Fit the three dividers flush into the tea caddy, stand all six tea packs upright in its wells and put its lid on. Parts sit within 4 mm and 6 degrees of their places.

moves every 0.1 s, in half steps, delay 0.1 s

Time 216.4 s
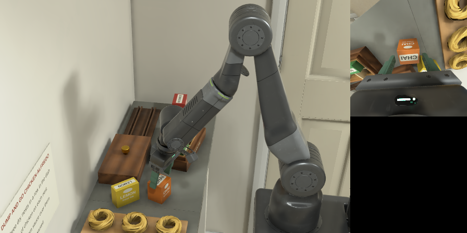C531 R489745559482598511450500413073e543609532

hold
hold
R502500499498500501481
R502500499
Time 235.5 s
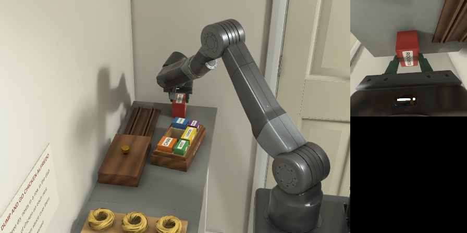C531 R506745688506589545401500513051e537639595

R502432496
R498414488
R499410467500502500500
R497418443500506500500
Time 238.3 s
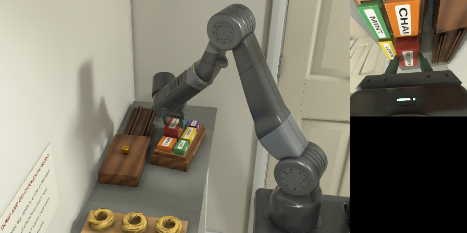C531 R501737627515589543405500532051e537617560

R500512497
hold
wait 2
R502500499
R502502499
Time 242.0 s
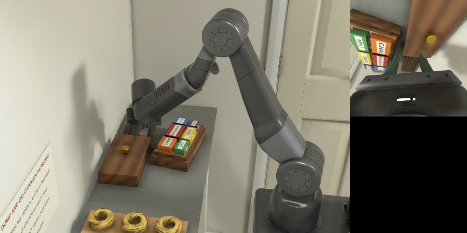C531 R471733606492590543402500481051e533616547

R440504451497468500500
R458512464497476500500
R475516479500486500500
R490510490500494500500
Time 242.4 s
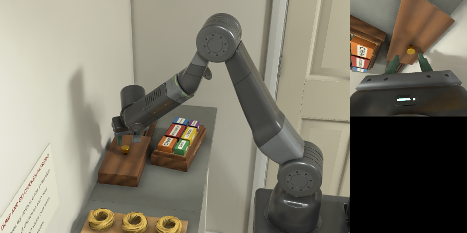C531 R461735598485591540407500464051e529618545

hold
R502498499
hold
R502500499
R501510504
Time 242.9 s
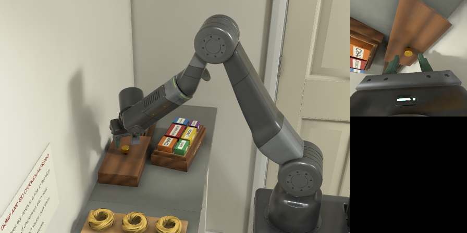C531 R461736598485591539407500463051e528619544

R499522511
R497534515
R496536514
R497532513
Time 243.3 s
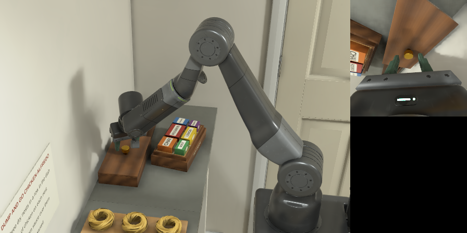C531 R460741600485591539407500463051e525621546

R498524510
R499512506
R501502502
hold
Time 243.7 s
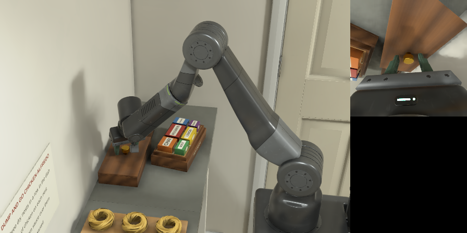C531 R459746602485591539407500463051e521625549

R502498499500502500460
R502500499500502500460
R502500499501500502460
hold
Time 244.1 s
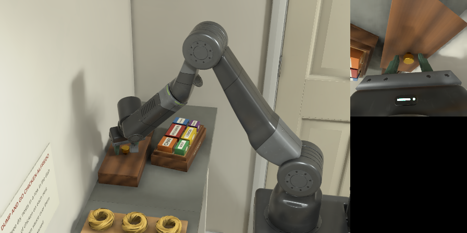C531 R459746602485591540407500464051e521625549

hold
R502498499500500500470
hold
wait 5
R502480499
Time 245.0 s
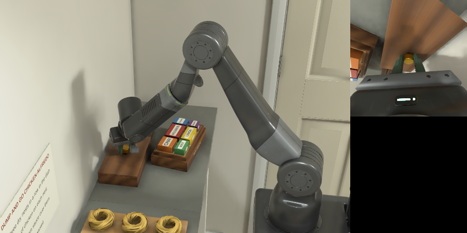C531 R459746602484590540407500464027e521625549

R502460499
R504432499
R511414504
R531410513500504500500
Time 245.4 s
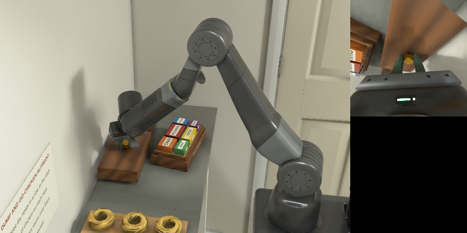C531 R459738602485591540407500464027e526621547

R553420524500506500500
R575444535500508500500
R590466541500510500500
R595486544500512500500
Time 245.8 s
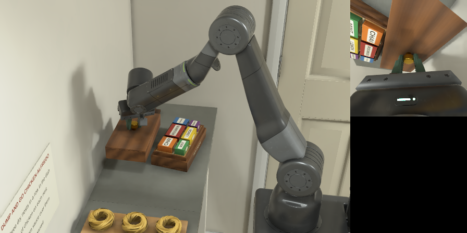C531 R469722607486591540406500467027e539612546

R595496544502512499500
R592502541502510499500
R588502539500510500500
R580506535500508500500
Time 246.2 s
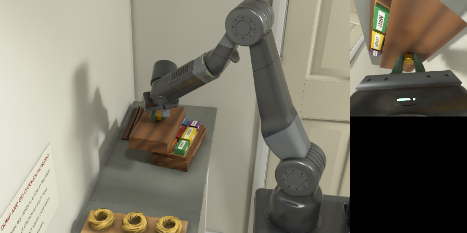C531 R489721616489591541403500475027e549608548

R571510530500508500500
R550516521502506499500
R530516512
R513512503500502500500
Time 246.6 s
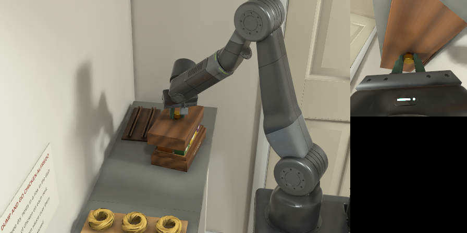C531 R504724623491591541402500480027e554607551

hold
hold
hold
R502498499
R502502499
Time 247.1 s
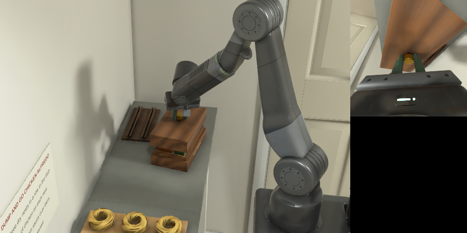C531 R505726624492591541402500481027e554607552

R503506497
R502508496
R502508496
R502508499
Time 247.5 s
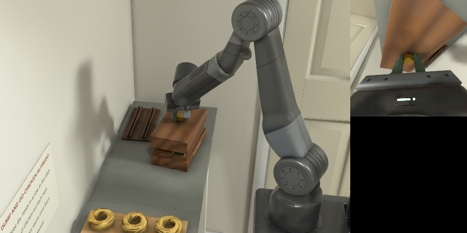C531 R505727624492591541402500481027e553608553

R502506499
R503506497
R502508496
R502508499
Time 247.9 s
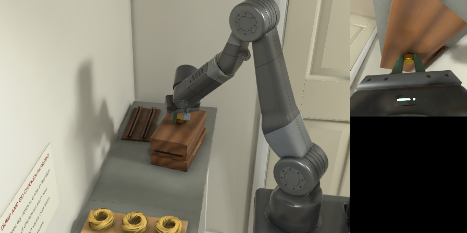C531 R505729624492591541402500481027e552609554

R502506499
R502506499
R500506497
R500508497
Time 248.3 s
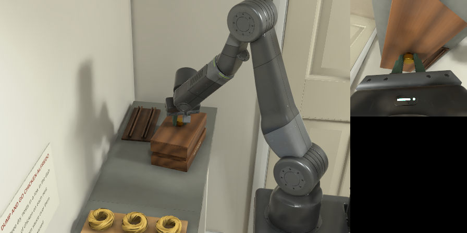C531 R505732624492591541402500481027e550609555

R502506496
R503506497
R503508497
R502508499
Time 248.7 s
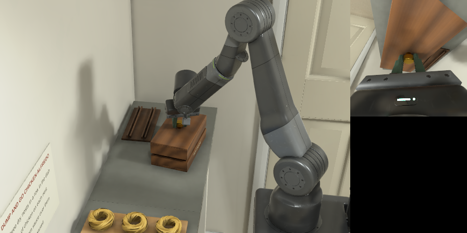C531 R505733624492591541402500481027e549610556

R502506499
R500506497
R500504497
hold
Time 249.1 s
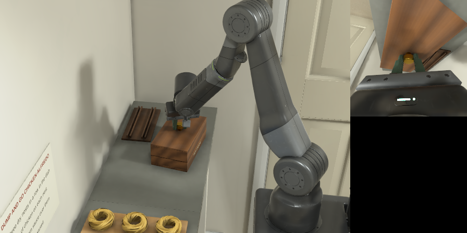C531 R505736624492591542402500481027e548611557

R502500499
hold
hold
R502498499
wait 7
R502498499500500500515
R502500499
hold
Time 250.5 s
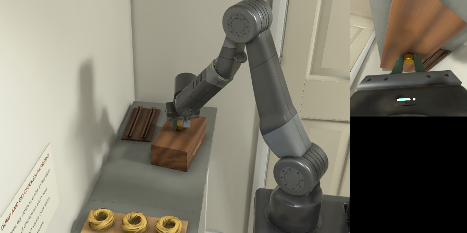C531 R505736624492591541402500481027e548611557

hold
hold
hold
R500482497
R502462496501500502504
